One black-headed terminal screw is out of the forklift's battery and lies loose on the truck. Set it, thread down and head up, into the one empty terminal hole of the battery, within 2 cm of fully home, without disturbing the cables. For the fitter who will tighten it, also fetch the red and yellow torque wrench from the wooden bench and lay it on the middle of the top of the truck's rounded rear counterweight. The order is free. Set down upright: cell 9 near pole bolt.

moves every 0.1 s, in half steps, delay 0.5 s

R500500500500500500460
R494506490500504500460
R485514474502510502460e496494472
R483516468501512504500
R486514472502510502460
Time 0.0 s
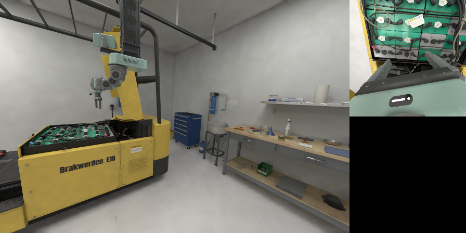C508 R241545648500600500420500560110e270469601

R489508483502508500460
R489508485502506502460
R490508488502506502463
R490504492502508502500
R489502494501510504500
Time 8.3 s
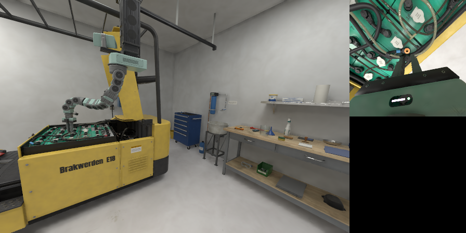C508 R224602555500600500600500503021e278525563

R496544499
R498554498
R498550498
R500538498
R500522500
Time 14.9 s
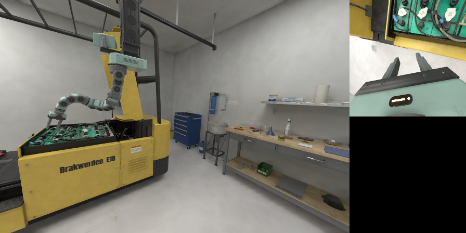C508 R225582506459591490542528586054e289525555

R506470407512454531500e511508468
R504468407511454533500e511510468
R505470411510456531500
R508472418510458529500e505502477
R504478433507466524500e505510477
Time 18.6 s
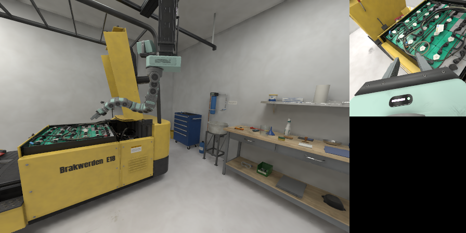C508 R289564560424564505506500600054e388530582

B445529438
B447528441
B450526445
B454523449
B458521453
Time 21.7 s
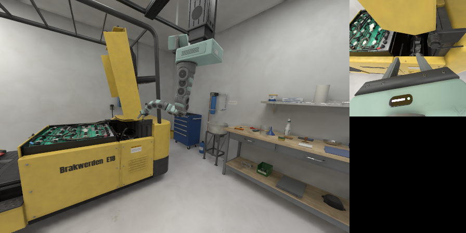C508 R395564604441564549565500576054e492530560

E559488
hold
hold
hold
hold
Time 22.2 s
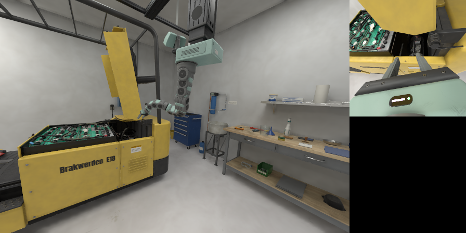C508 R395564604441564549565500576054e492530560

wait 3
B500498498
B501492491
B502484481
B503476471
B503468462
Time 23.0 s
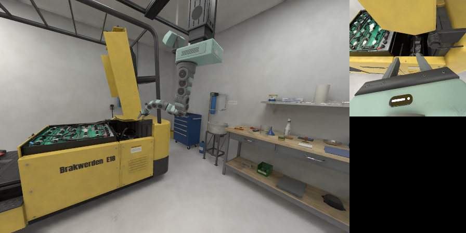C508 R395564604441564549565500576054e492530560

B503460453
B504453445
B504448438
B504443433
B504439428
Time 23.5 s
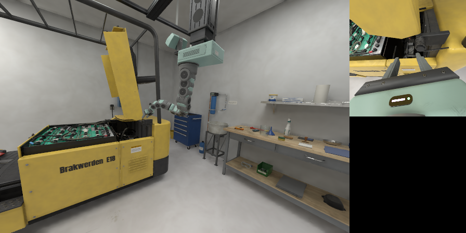C508 R408564620445564553570500572054e500530567

B504436425
B504435423
B503434421
B503434421
B504435423
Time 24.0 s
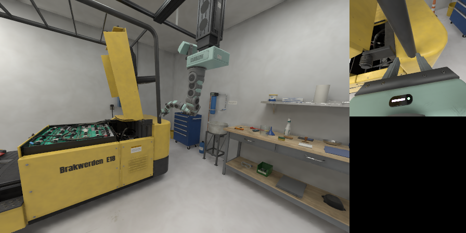C508 R461564668459564564584500554054e536530595

B504438426
B504441430
B504446436
B503451442
B503457449
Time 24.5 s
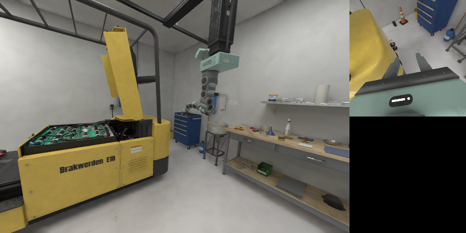C508 R544564711480564574596500527054e593530618

B503464457
B503472466
B502480476
B502488485
hold
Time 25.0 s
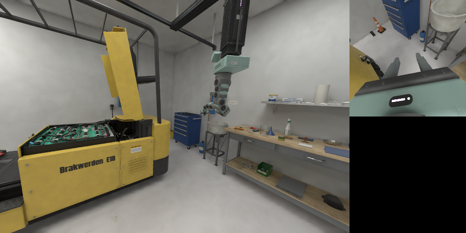C508 R620564726498564577600500502054e646530624

B504500496
B510502491
B517504483
B523505476
B529506470
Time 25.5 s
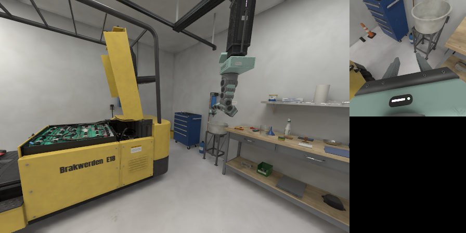C508 R651564726506564576600500492054e671530622

B535506464
B541507458
B546509453
B551510449
B555510444
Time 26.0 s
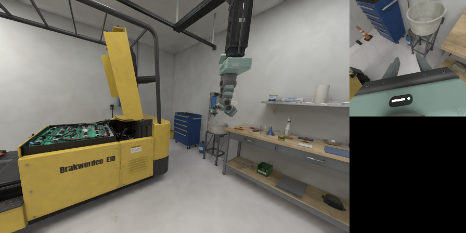C508 R661564733511564576599500486054e674530627

B559510440
B562511436
B565511433
B567511431
B569511430
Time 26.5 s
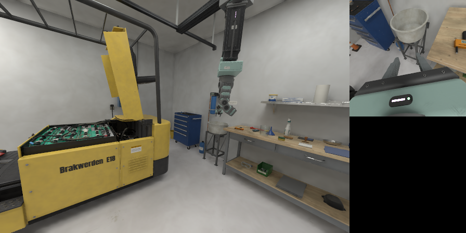C508 R693564751524564573595500469054e686530643

B570512429
B571512428
B570512428
B569511429
B568511431
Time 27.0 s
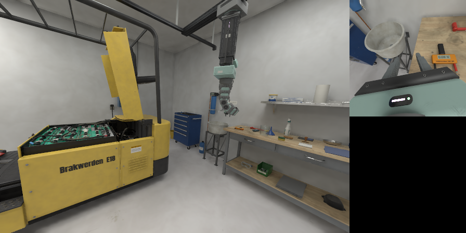C508 R744564766542564564584500446054e710530663

B566511433
B563511436
B560511439
B556510442
B552509446
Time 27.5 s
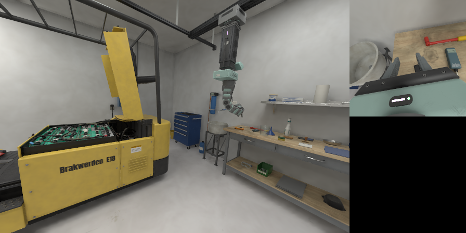C508 R801564767558564551566500425054e740530677

B548509452
B542508457
B536507462
B531506468
B525506475
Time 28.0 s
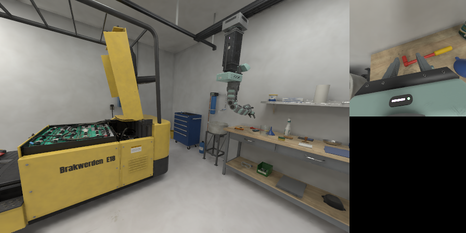C508 R849564755568564535546500411054e770530682

B519504481
B512503487
B506501494
hold
hold
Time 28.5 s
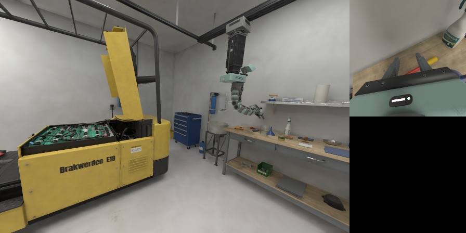C508 R878564742572564525532500405054e789530682

hold
hold
hold
R500506500e500506500
R500520500e500522500
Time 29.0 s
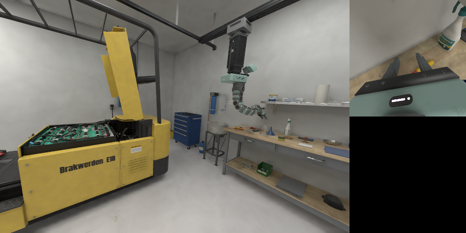C508 R884564739573564523529500404054e794530681

R500538500e500538500
R500550500e498546500
R500552500e498548500
R500546500e498546500
R500534500e502540500
R500518502e502524498
hold
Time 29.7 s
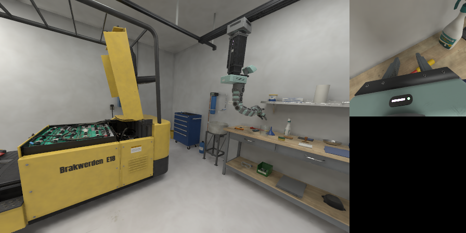C508 R883568739573564523529500404054e794534681

hold
hold
hold
R500506500500508500500
R498510502500516500500
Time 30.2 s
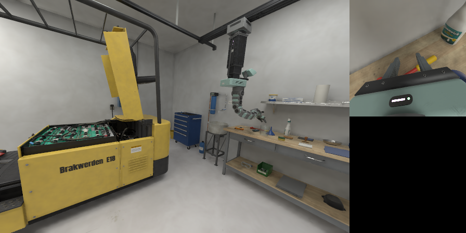C508 R883579739573564523529500404054e794545681

R495514505500526500500
R497516506500532500500
R495518507500536500500
R495518507500538500500
R493520507500540500500
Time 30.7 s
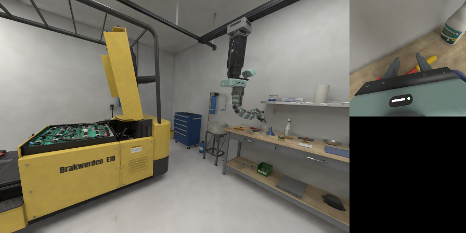C508 R884579739574564521527500404054e794545682

R495520505498540500500
R491522505498540502500
R493516507500540500500
R493518505500542500500
R491518507500540500500
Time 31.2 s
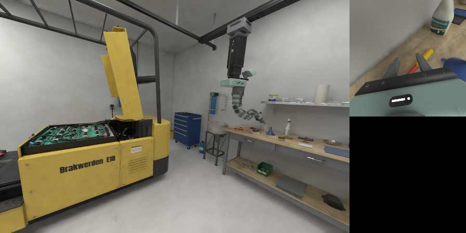C508 R882584740577564500499501400054e794550698

R489520507498540502500
R491522505498540502500
R490534511500540500500
R488544513500538500500
R487542510500534500500
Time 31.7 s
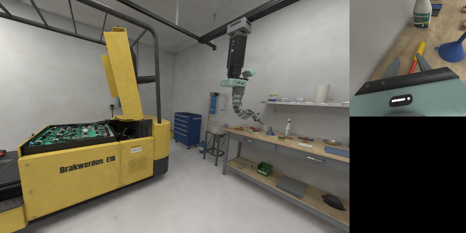C508 R881589742572564473464501407054e794552720

R489534509500526500500
R491524507500518500500
R495516505502512502500
R497508504502508502500
R498506500500504500500
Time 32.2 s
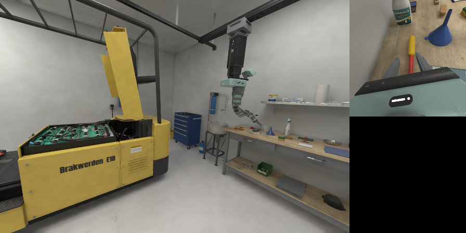C508 R878597743557564449433500425054e794549746

R498504502
hold
hold
hold
R507518493
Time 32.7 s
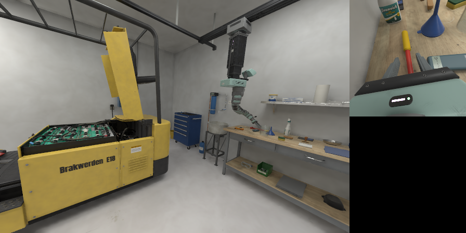C508 R876603745548564440422500437054e795541763

R514536486
R517544482
R517544482502500500500
R514534488
R509524491
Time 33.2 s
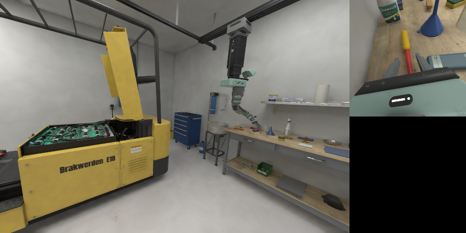C508 R876604745548564440422500438054e795541763

R504512499
hold
hold
R500500500500500500460
R500500500500500500460
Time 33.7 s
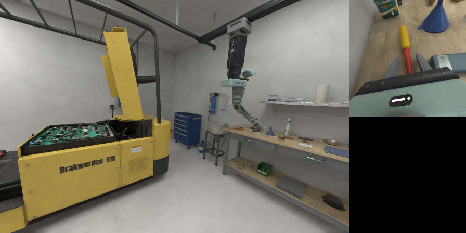C508 R880613741548564440422500438054e801541763

R500500500500500500460
hold
R500500500500500500460
R500500500500500500460
R500500500500500500467
hold
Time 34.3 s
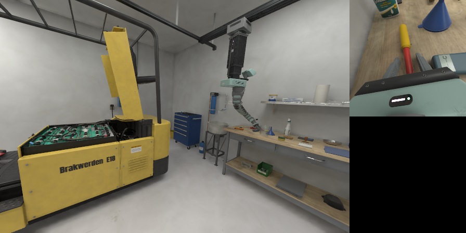C508 R881615740548564440422500438054e802541763

hold
hold
hold
hold
hold
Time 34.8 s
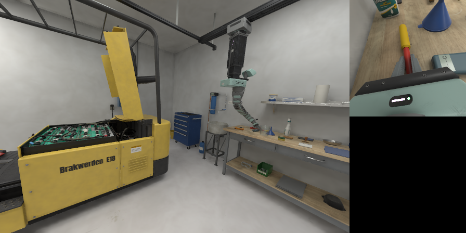C508 R881615740548564440422500438021e802541763

Re499514492
Re496524483
R502500500e498524482
Re500520484
hold
Re501510490
hold
Re503508490
hold
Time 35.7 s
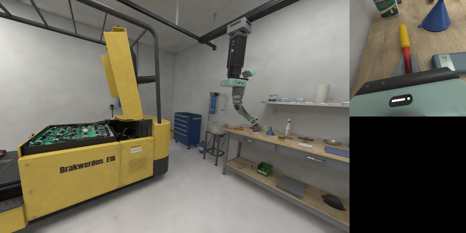C508 R880615741547564440422500438020e801545760

hold
hold
R500502498e509494491
R500494498
R502474498
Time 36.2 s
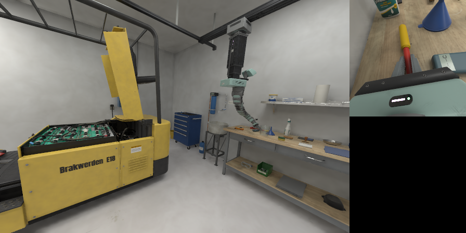C508 R880615741548564440422500438020e801547758

R502448502
R500422500
R490414499498492498500
R488430500498478498500
R484446496498470500500
